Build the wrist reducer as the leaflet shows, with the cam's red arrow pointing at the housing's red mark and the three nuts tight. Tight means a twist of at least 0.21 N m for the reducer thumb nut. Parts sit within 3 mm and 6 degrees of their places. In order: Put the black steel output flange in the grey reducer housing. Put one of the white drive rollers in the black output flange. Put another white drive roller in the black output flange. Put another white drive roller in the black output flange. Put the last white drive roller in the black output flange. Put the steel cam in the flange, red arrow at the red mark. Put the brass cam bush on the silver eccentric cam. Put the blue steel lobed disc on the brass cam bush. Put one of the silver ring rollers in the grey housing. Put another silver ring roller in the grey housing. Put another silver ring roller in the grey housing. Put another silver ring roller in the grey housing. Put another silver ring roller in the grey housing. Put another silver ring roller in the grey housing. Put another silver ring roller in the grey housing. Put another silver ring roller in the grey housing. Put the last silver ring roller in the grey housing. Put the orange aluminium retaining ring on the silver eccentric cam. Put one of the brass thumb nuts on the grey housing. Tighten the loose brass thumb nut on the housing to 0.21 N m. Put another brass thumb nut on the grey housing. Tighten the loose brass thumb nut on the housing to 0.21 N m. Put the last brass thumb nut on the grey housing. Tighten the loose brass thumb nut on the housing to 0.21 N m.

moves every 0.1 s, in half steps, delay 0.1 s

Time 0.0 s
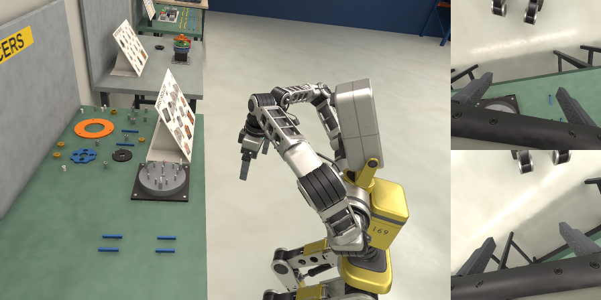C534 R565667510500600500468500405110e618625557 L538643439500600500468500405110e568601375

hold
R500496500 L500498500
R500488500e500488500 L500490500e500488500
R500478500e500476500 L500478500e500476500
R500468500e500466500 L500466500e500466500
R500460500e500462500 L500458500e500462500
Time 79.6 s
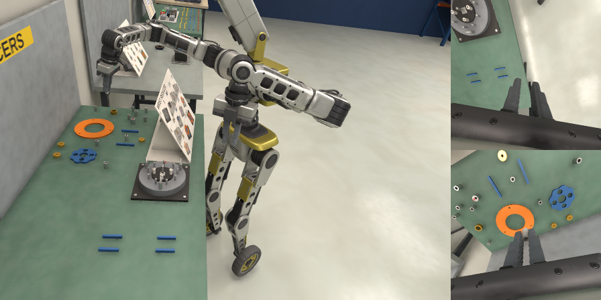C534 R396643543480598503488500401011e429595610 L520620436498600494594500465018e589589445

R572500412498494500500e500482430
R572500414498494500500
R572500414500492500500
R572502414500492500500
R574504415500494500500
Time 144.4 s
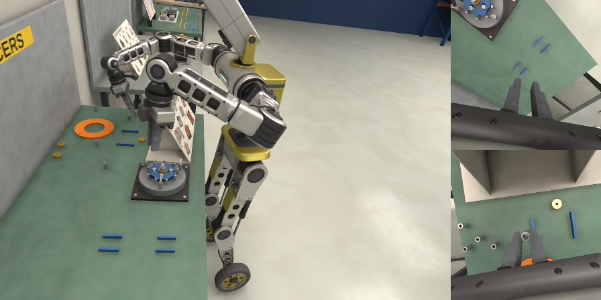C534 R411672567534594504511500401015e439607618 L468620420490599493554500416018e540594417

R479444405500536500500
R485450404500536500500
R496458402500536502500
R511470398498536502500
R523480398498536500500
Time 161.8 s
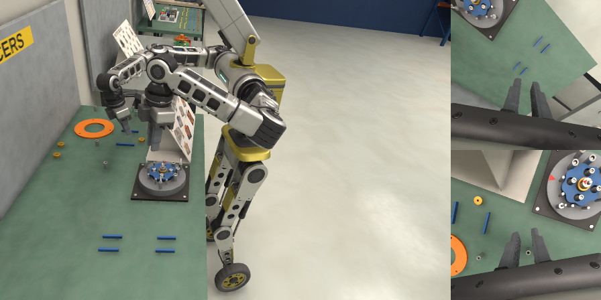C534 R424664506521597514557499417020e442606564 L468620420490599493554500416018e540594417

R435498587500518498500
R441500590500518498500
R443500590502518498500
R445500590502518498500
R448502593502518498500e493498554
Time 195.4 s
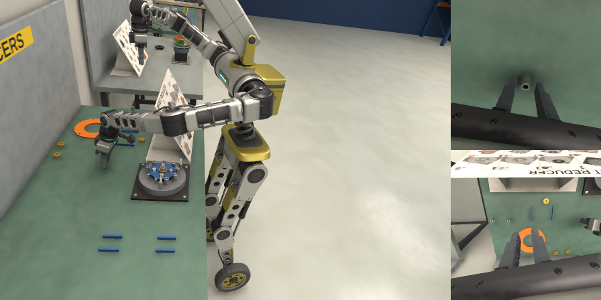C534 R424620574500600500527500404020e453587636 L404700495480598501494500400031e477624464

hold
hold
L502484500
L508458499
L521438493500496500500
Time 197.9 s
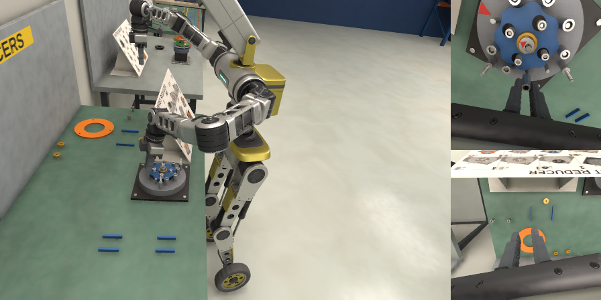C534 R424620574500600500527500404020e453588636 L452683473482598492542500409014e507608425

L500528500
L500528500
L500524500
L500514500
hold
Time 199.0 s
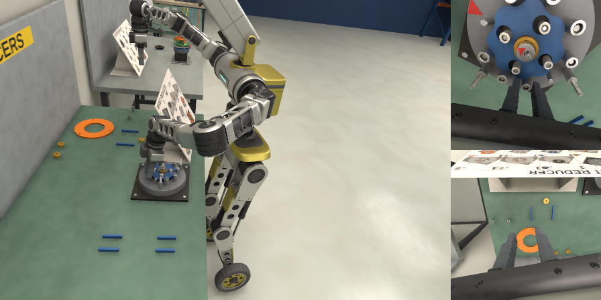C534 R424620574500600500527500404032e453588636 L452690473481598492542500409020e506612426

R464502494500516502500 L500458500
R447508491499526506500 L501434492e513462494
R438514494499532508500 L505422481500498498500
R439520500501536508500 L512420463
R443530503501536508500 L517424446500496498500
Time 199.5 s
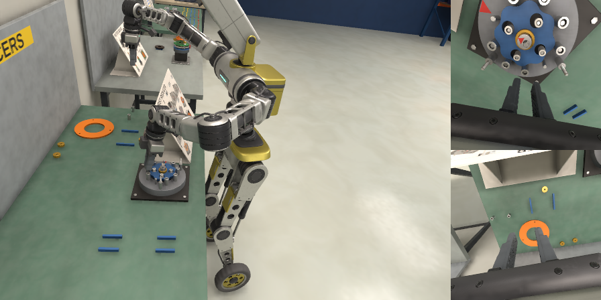C534 R414621573497600500509500400032e450588633 L452677471482598492542500409020e510605424

R452540510503536509500 L519426434501494496500
R461550518505536509500 L522426431503494496500
R467558525505536509500 L522426431503494496500
R475566528503536507500e502516512 L522426431501494496500
R479570531503536507500 L519426432501496496500
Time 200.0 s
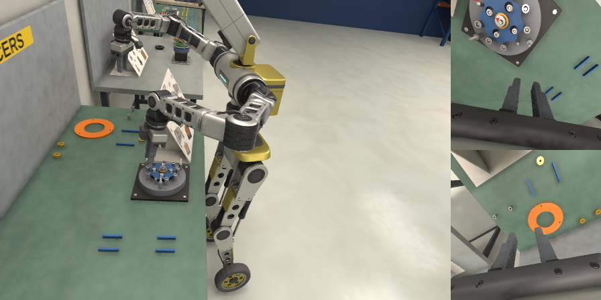C534 R402633576490599505476502403032e448591632 L458657454484598493546501411020e526600418

R480572533505536507500 L519426432501496496500
R482572534505536507500 L520426430501494496500
R480572533505536509500 L522426431501494496500
R480572533505536509500 L522426431500494498500
R480572533505536507500 L522426431500494498500e520482501
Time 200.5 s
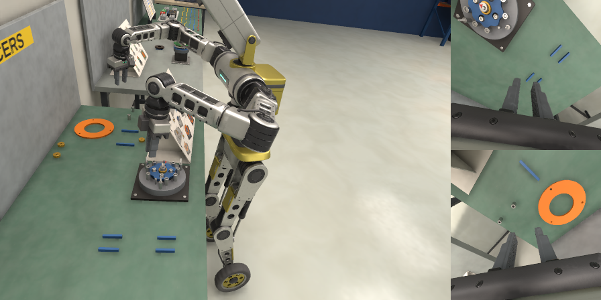C534 R396652585487598513444503417032e448597635 L463637436488599493550500414020e537597417

R480572533503536507500 L519432436501496496500
R480572533503536509500 L515444446501496496500
R486570536505536507500 L510462463
R492562537505536507500 L505482483
R503552543505536507500
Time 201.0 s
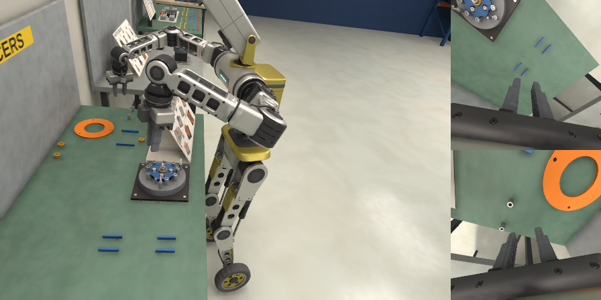C534 R391672594486597521419502441032e447604634 L468620421490599494554501416020e540593417

R518542552507536505500
R531532556508536503500
R543522560508536503500
R541522557506530503500
R527530545504520501500
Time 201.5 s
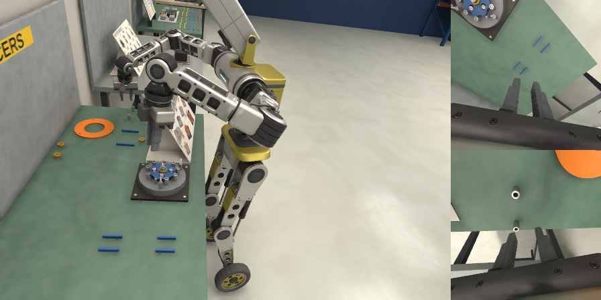C534 R397682608491595531404500471032e450608640 L468620420490599494554500416020e540593417

R512530526
R504516511502502500500
hold
R500500498500500500500
hold
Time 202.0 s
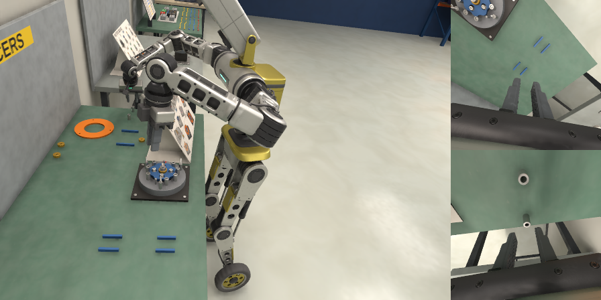C534 R401688615493594534402500480032e453610643 L468620420490599493554500416020e540593417

R498510502
R494526509e494504497
R494538513e495508493
R494538513e497510495
R496536512e497510495
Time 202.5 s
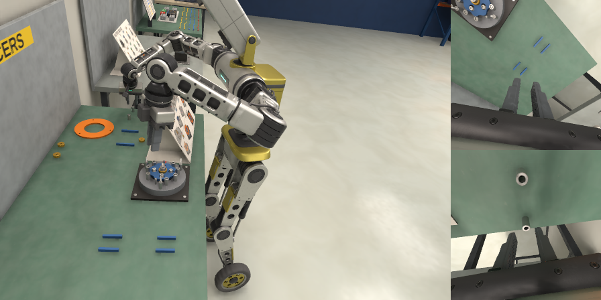C534 R400693616493594534402500480032e452611642 L468620420490599493554500416020e540593417

R498532512
R499522508
R499510504
hold
hold
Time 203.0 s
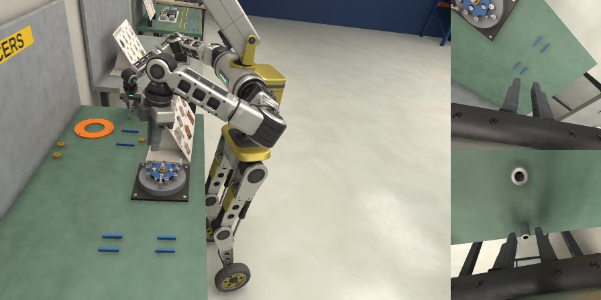C534 R399699619493594534402500480032e451614641 L468620420490599493554500416020e540593417

R500500500500500500468
hold
hold
hold
R501484494
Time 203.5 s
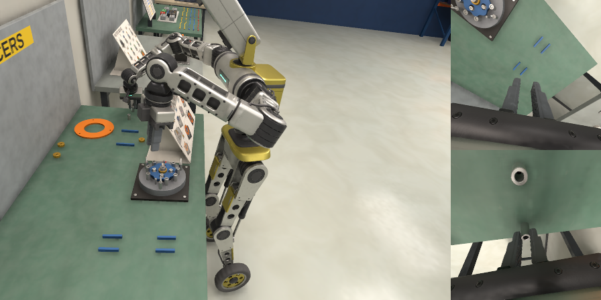C534 R399699619493594534402500480015e451614641 L468620420490599493554500416020e540593417

R503456484
R503432472
R500418465500498500500
R495410459500494500500
R492406452500492500500
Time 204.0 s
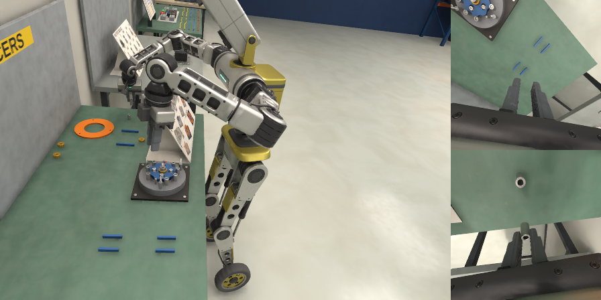C534 R399684613492594533402500479015e452610642 L468620420490599493554500416020e540593417

R488404447500490500500e484460475
R487404445500490498500e483460471
R487404445500490498500e481464466
R489406445500492500500e484462465
R494410440500490500500
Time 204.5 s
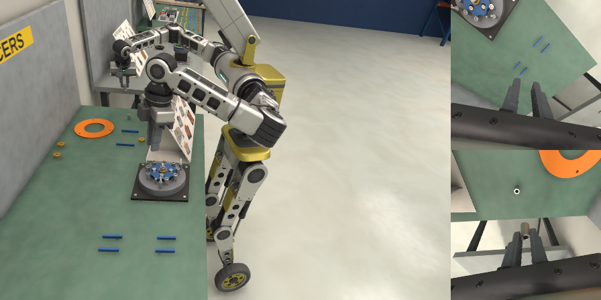C534 R396658598490594533405500470015e449600636 L468620420490599493554500416020e540593417

R502418429500490500500
R516436417500490500500
R529456408502488500500
R540474403500488500500
R547490402500490500500
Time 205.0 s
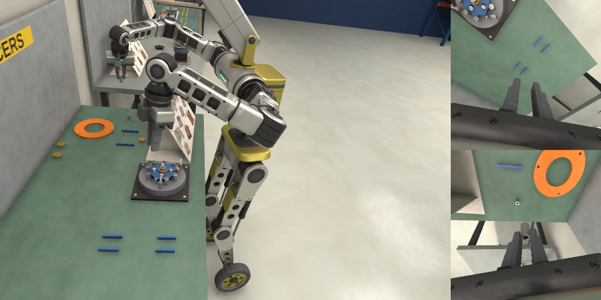C534 R400641577486594532408500461015e444591623 L468620420490599493554500416020e540593417

R550500403500490500500e484486439
R552502403500490500500e491470432
R552500403500490500500e496466426
R552498403498490500500
R551500401498490498500
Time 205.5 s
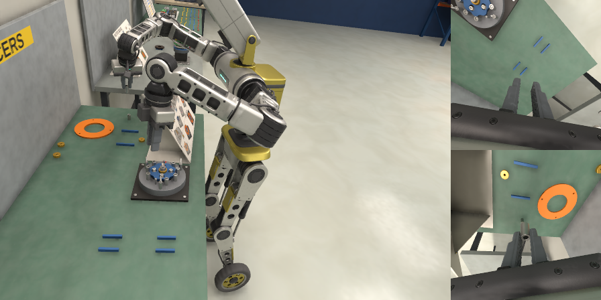C534 R414640551483594531412500452015e441585606 L468620420490599493554500416020e540593417

R550500403500492498500
R552502403500490500500
R553500401498490502500
R552502403498490500500
R554508406500490500500
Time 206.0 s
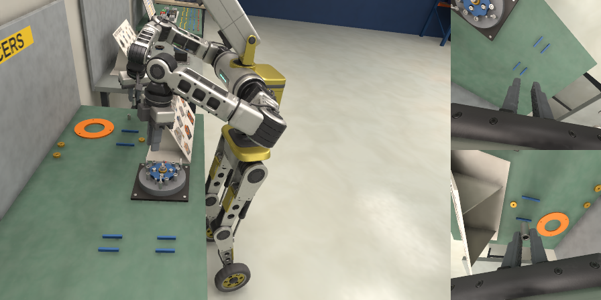C534 R428640524481594529417500445015e441584583 L468620420490599493554500416020e540593417

R559524414500490500500
R565540424500488500500
R567556438498488500500
R566570454498490500500e516528450
R564580468500490500500e515530456
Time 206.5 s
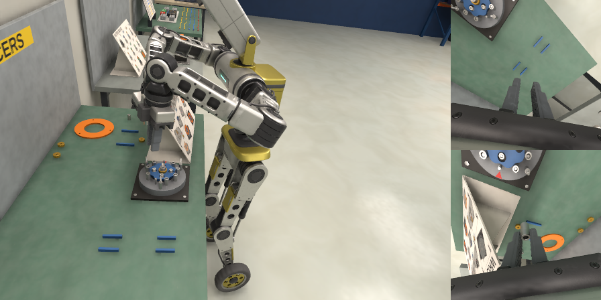C534 R445650504478594527423500437015e447589561 L468620420490599493554500416020e540593417

R563584474500490500500
R561586476500490500500e512552463
R554584479500492500500e514556464
R541576484498494500500
R522566491
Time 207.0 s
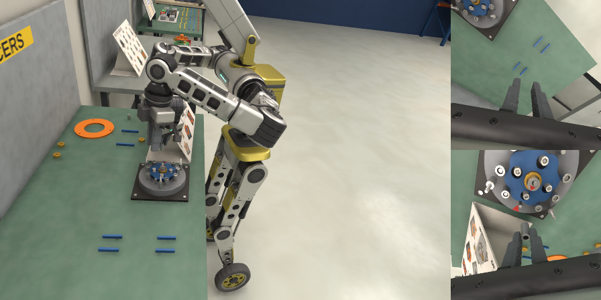C534 R461673497476594526428501430015e451600550 L468620420490599493554500416020e540593417

R507546497
R500522500
hold
hold
hold
R500504500502500500500
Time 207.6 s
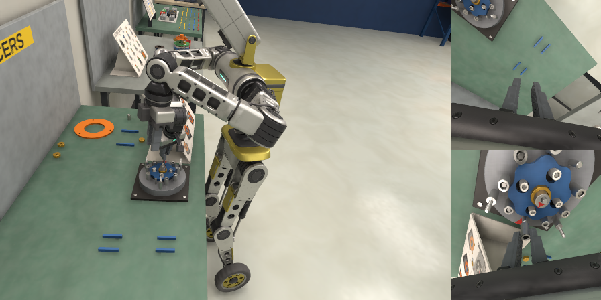C534 R463681497476594524429500430015e452606547 L468620420490599493554500416020e540593417

R498510498
R498514498
R498514500
R500520502
R500526500
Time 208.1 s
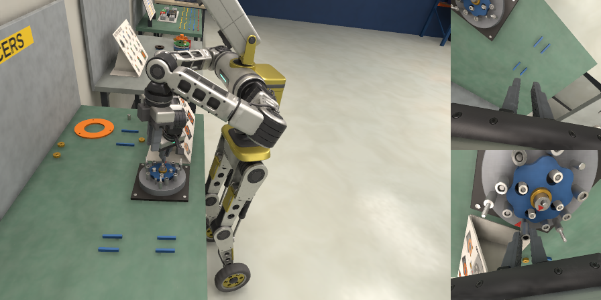C534 R462684496476594525429501430015e453608546 L468620420490599493554500416020e540593417

R500526500
R500522500
R500514500
hold
hold
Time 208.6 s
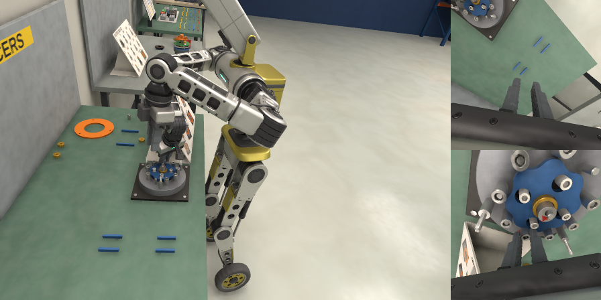C534 R462689496476594525429501430015e453611546 L468620420490599493554500416020e540593417

hold
R500500500500500500510
R500500500500500500505
hold
hold
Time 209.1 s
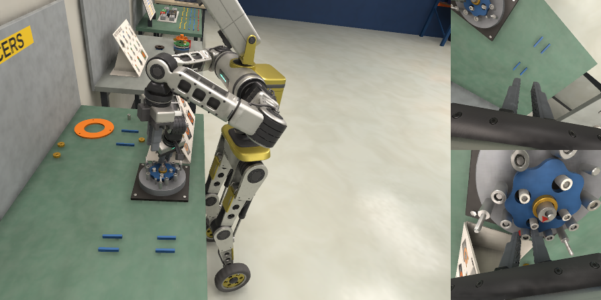C534 R462690496476594525429501430020e453611546 L468620420490599493554500416020e540593417

R500484500
R500454500
R483434503
R456432509
R427444514
